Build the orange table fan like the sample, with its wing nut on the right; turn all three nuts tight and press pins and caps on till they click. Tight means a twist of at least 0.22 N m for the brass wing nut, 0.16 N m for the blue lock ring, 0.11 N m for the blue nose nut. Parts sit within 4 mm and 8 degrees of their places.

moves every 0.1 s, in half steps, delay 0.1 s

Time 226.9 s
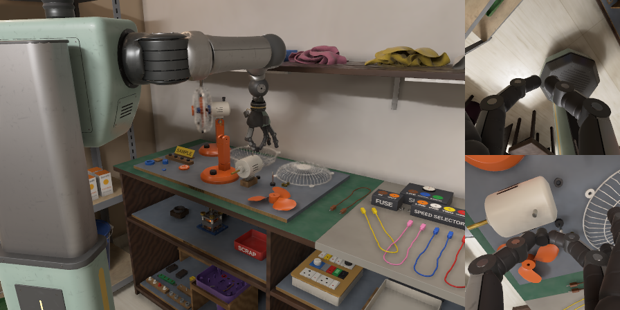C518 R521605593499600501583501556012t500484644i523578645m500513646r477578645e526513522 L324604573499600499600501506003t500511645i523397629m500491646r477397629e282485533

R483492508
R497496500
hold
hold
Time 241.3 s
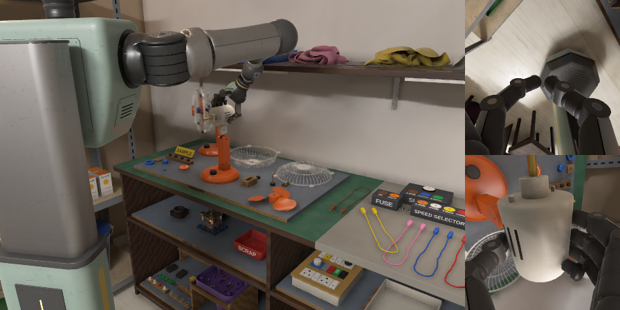C518 R491576617450577541441436549065t500454644i523538647m500537647r477536647e534504512 L324604573499600499600501507003t500511645i523397629m500491646r477397629e282485532

hold
R497496500
R499496499
hold
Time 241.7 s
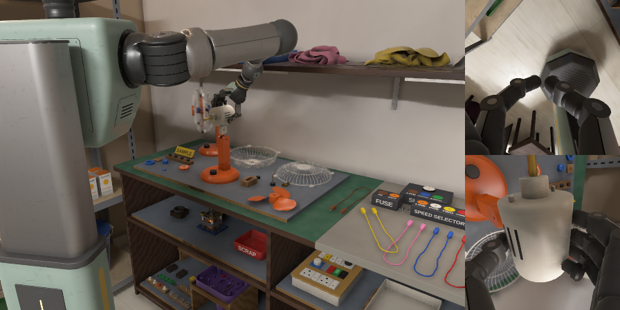C518 R491576617450577541441436549065t500454644i523538647m500537647r477536647e534504512 L324604573499600499600501507003t500511645i523397629m500491646r477397629e282485532

hold
R503496497496498501500
R504494499490494504500
R503492500488492505500
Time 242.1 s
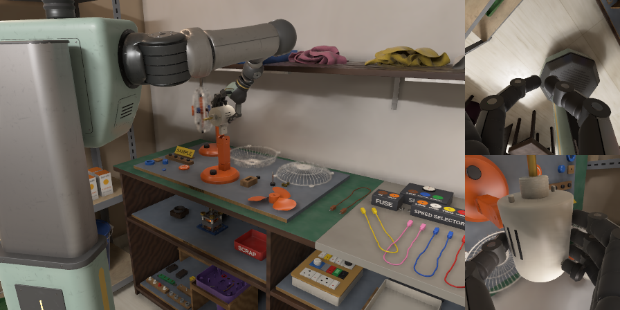C518 R491576617449577538441436550065t500454644i523538647m500537647r477536647e533504513 L324604573499600499600501507003t500511645i523397629m500491646r477397629e282485532

R503494500488494505500
hold
R502492496497498500500
hold
